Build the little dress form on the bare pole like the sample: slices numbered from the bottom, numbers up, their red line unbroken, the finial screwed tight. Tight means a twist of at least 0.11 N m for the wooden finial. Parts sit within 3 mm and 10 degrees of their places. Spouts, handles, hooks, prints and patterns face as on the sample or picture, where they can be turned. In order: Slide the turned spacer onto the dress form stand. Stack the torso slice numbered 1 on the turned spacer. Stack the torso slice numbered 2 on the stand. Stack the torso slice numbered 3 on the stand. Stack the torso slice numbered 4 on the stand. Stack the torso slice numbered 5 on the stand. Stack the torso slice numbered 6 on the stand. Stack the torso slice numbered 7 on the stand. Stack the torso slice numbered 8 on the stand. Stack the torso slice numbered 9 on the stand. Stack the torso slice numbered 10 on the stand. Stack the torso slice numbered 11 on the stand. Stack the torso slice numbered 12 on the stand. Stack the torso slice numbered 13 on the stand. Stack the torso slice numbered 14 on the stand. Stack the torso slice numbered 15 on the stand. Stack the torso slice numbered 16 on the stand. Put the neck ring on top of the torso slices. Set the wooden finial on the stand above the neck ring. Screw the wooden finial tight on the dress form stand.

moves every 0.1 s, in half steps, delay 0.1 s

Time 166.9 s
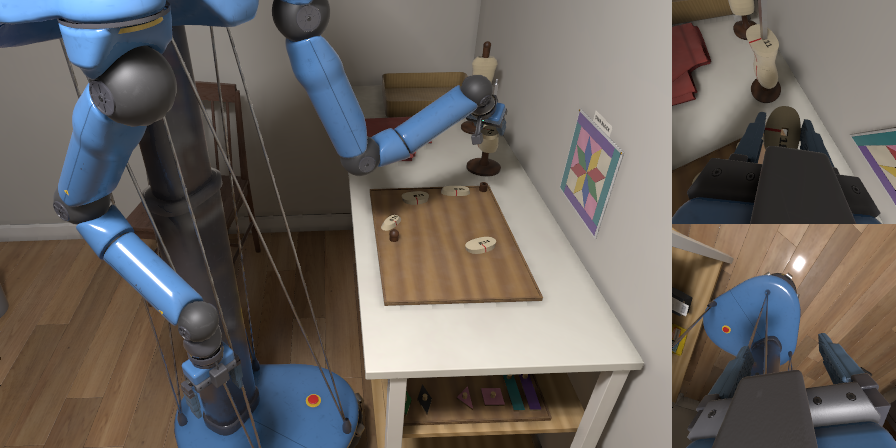C535 R429740429500600500429500430094e375634464 L604662594537571560586500448050e510652534

L516420586500440500500
L517422595500442500500
L519430600500448500500
L522442606500458500500
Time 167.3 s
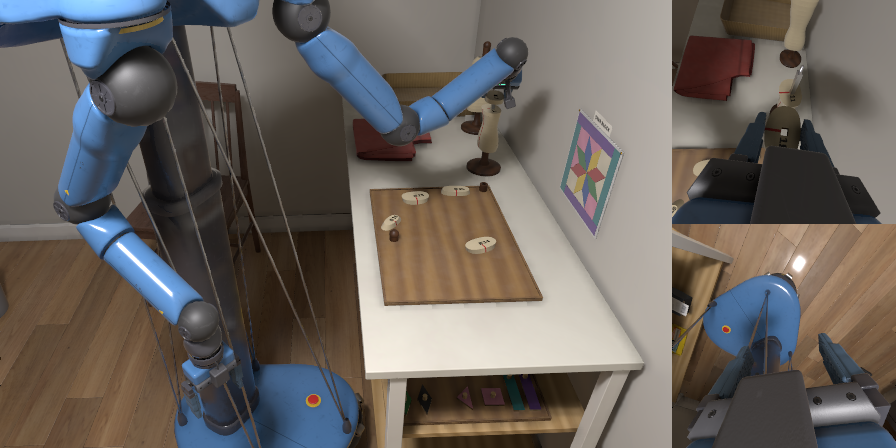C535 R429740429500600500429500430094e375634464 L608644613506571570600500491050e534637544

L522466597500474500500
L521488582500488500500
L516500560
L511502539
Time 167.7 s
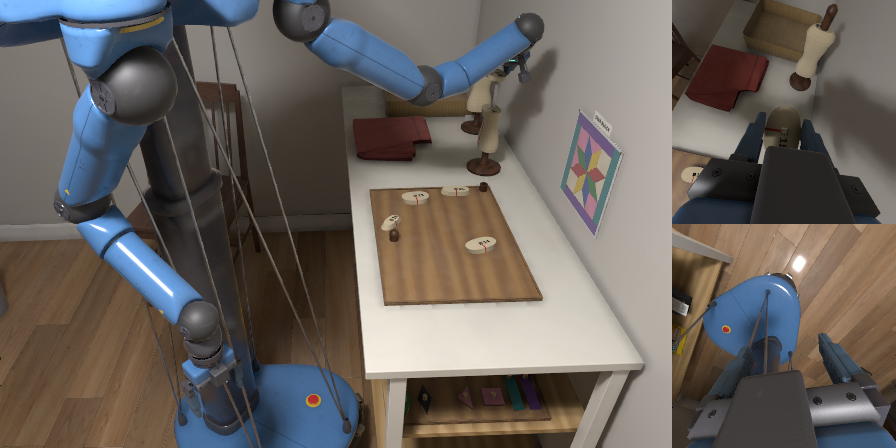C535 R429740429500600500429500430094e375634464 L613638634492571570599501510050e548618557

L508504519
L504502505
hold
hold
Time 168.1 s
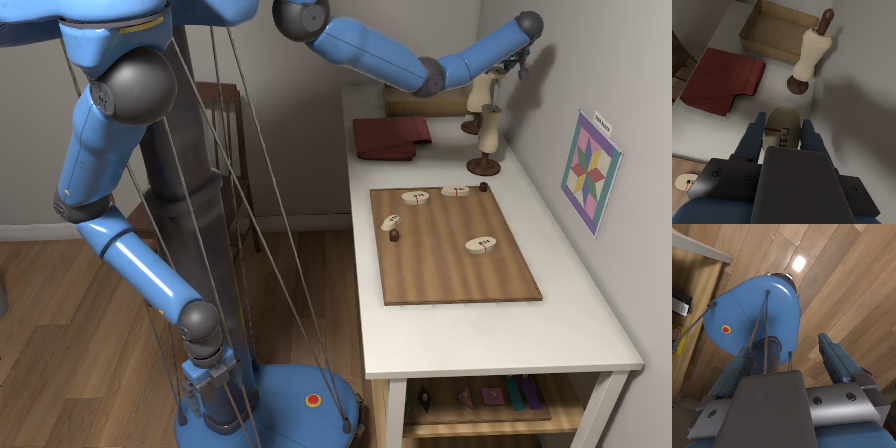C535 R429740429500600500429500430094e375634464 L614638637493571570600500509050e549614560

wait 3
L499498498
hold
hold
L500500500
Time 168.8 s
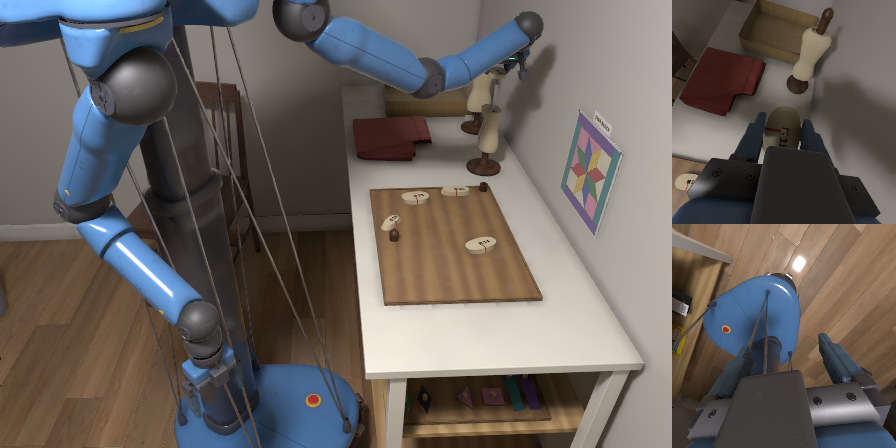C535 R429740429500600500429500430094e375634464 L614638637494571570600500509050e549615560

hold
L500504500
L502514499502500499500
L501522497
L499524498
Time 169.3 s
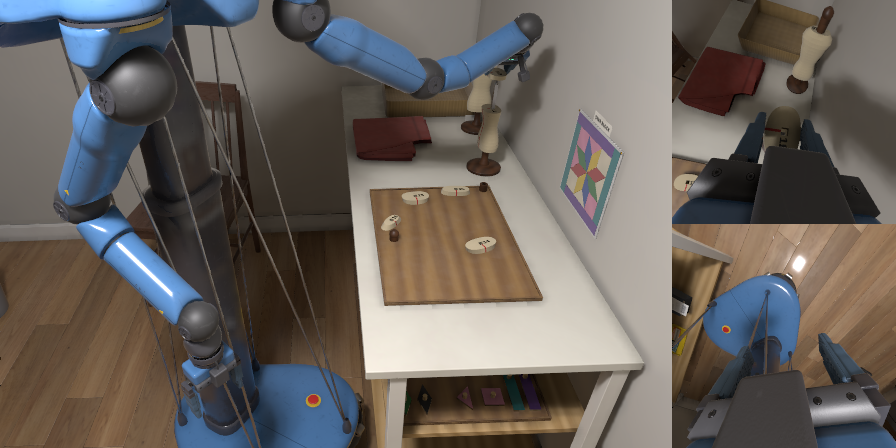C535 R429740429500600500429500430094e375634464 L614640637494571571600500509050e549615560

L500522500
L500524500
L500526500499498498500
L500530500
